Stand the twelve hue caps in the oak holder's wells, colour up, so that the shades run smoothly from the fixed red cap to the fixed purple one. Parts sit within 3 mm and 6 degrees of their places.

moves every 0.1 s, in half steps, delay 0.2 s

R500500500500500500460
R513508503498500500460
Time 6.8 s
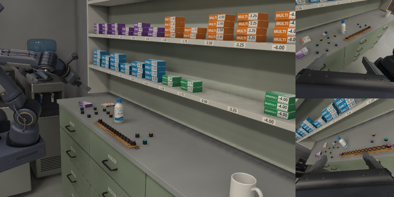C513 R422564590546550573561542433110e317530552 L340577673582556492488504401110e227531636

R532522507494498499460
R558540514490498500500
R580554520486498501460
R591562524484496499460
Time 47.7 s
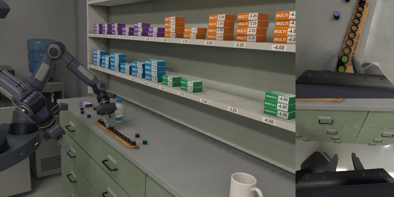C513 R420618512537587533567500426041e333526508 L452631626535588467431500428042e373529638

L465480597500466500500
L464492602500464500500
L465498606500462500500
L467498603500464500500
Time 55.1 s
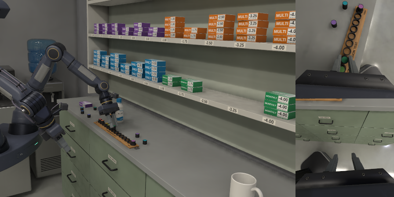C513 R420618511537587533567500426041e333526508 L457631619535588466430500428021e375531633

hold
L498500502
hold
hold
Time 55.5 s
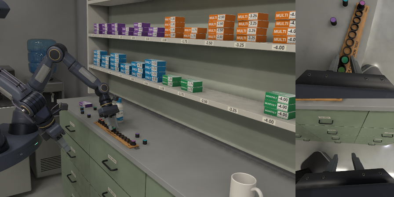C513 R420618512537587533567500426041e333526508 L457634619535588467430500428040e376532633

hold
hold
L495476507500498500500
L490456521500494500500
L480452549500484498500
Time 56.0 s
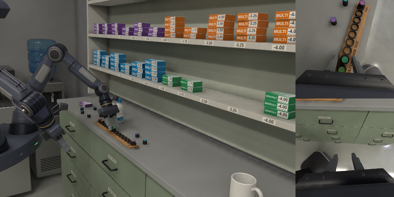C513 R420618512537587533567500426041e333526508 L457634619535588467431500428042e376532633

L468464578500472498500
L462480598500466498500
L458492603500466498500
L457498607500466500500
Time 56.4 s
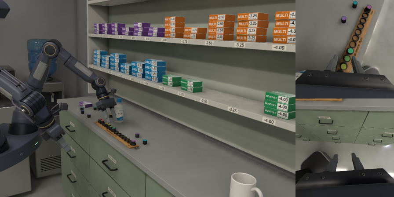C513 R420618512537587533567500426041e333526508 L452625630540587472441501419042e369527636

L457498605500466500500
L457498605500466498500
L457500605500466498500
L457500605500466500500
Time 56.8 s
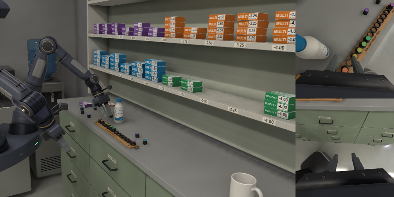C513 R420618512537587533567500426041e333526508 L444625652546587482462501407042e361523644

L457500605500466500500
L457498605500466498500
L457498605500466498500
L457498603500466500500
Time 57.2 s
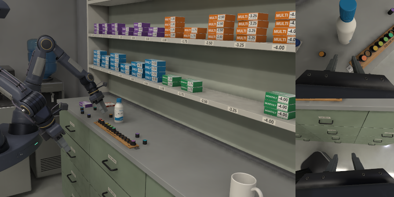C513 R420618512537587533567500426041e333526508 L436625673550586493486500401042e355521651

L457500603500468500500
L456500601502474500500
L455500604502480500500
L454498602
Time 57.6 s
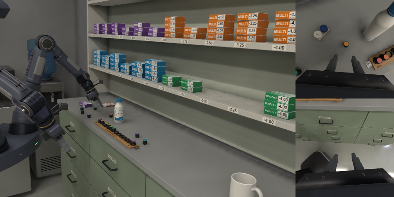C513 R420618512537587533567500426041e333526508 L427625695551586504509500400042e352521657

L456498601500496500500
L456498601
L457500597
L461506586
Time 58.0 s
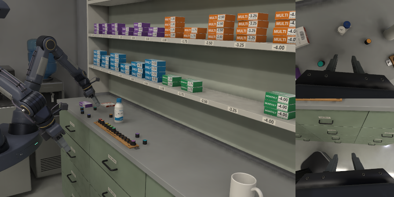C513 R420618512537587533567500426041e333526508 L418625716551586508516500401042e351522664

L469512566
L481518543
L489520523
L494514509
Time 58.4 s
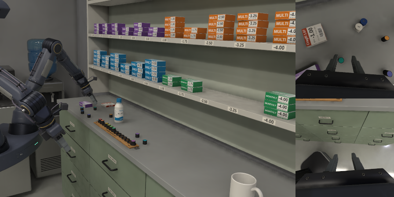C513 R420618512537587533567500426041e333526508 L411626732551586508516500401042e357526670

hold
hold
hold
hold
L498498498
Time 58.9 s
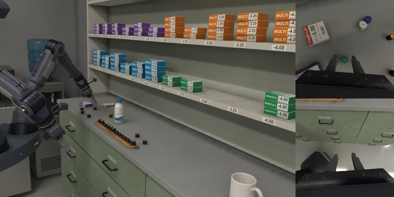C513 R420618512537587533567500426041e333526508 L411629734551586508516500401042e360528673

L500498498
L500498498
hold
L498498498
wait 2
L498510500
L496520501
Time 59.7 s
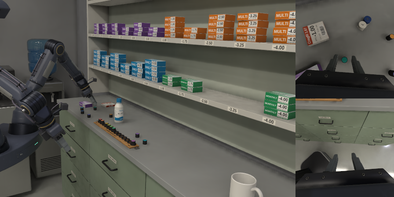C513 R420618512537587533567500426041e333526508 L411629734551586508516500401042e360528673

L496526499
L498524498500500498468
L498518498
L500510500
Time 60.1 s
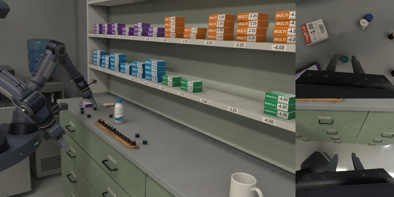C513 R420618512537587533567500426041e333526508 L411632734551586508516500401042e362530674

hold
hold
L498502498
hold
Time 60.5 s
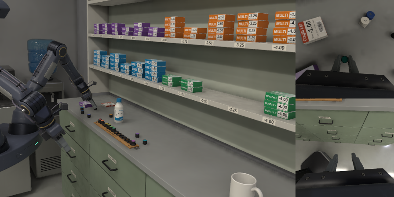C513 R420618512537587533567500426041e333526508 L411635734551585508516500401021e363531675

hold
hold
L499476496500502502500
L503450487500506502500e479480476
L516434458500514500500
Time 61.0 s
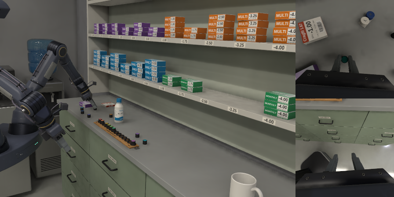C513 R420618512537587533567500426041e333526508 L411635734551585508516500401020e363531675

L529442426500522500500
L539462404500526500500
L543486395498526500500
L546496390498526500500
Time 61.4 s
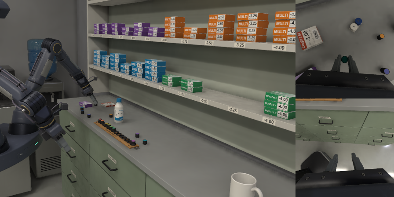C513 R420618512537587533567500426041e333526508 L414624726551586504507501400020e355525669

L548498388500528500500
L544498390500526498500
L544498388500526498500
L544498388500526500500
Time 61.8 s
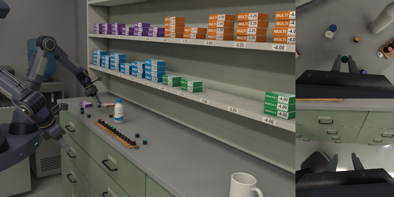C513 R420618512537587533567500426041e333526508 L423622704551586494488500401020e350522665

L544498390500526500500
L546500388498528500500
L544500390498526500500
L546498388500526500500
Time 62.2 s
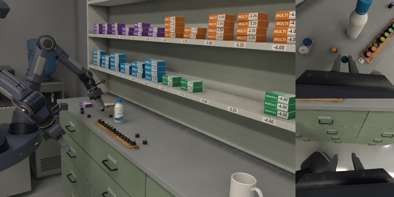C513 R420618512537587533567500426041e333526508 L433622681549586485470501405020e352521661

L544496390500526498500
L542498391500526498500
L544498390500528498500e541512452
L544498388500528500500
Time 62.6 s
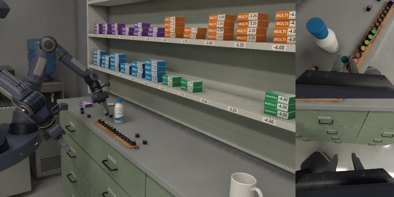C513 R420618512537587533567500426041e333526508 L442623658545586476453500412020e358522654

L544498390498526500500
L544498390498526500500
L543500393500526498500
L534504409500522498500
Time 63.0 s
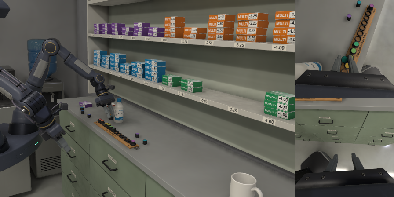C513 R420618512537587533567500426041e333526508 L452623635540586468437500423020e366525644

L527510427500518498500
L519516453500514500500
L511518473500510500500
L504512491
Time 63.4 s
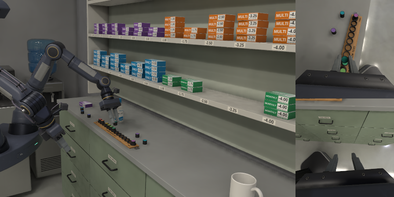C513 R420618511537587533567500426041e333526508 L459624616534586462425500434020e374530635

hold
hold
hold
hold
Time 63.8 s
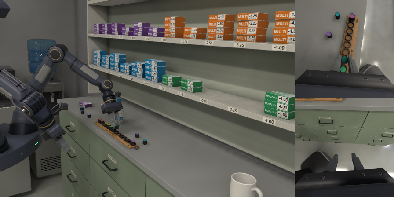C513 R420618512537587533567500426041e333526508 L461627612532586460422500437020e377532634

hold
L497498503
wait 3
L496512501
L496524501
L496528501
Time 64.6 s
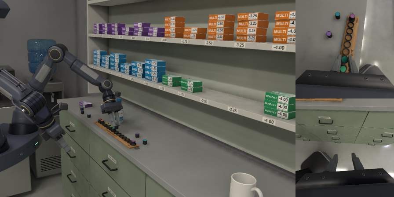C513 R420618511537587533567500426041e333526508 L461627612532586460422500437020e377532634

L498520500500500500522
L498516502
L498512502
hold
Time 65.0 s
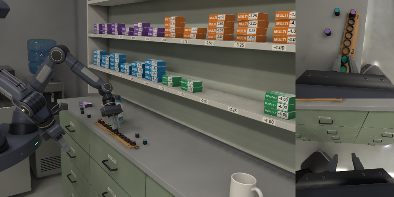C513 R420618512537587533567500426041e333526508 L461631612532586460422500437020e379534634

hold
hold
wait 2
L491476508500498498500
L484456522500494500500
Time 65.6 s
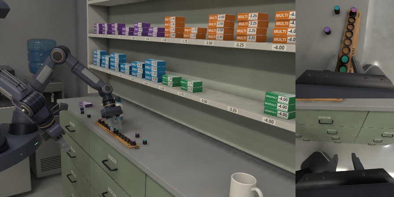C513 R420618512537587533567500426041e333526508 L461633612532586461422500437042e380534634

L466452552500488500500
L450466580500480502500
L439482599500476502500
L439494599500476502500
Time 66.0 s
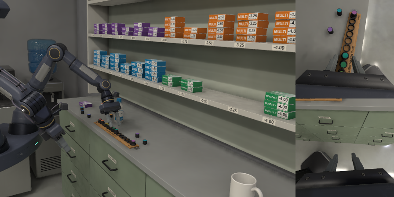C513 R420618511537587533567500426041e333526508 L458627617534586462425500434042e374530637

L444500604500476500500
L451500608500474500500
L463500614500474502500
L474500618501476504500
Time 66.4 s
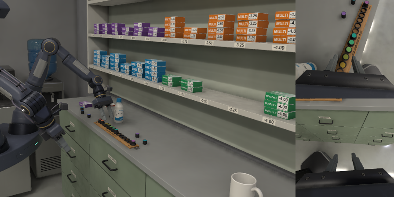C513 R420618512537587533567500426041e333526508 L446625637540586468437500422042e363524647

L486500617500476502500
L499500619502476502500
L508500617502476502500e529514510
L512502614502476502500e537518509
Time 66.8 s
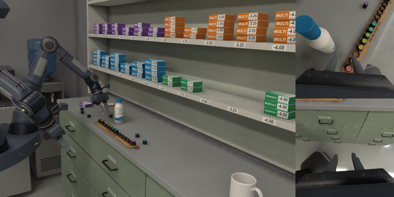C513 R420618512537587533567500426041e333526508 L441625661544587476452499412042e359523655

L511506600500480500500e537520513
L509510580500482500500
L505518552500488500500
L502520530502492500500
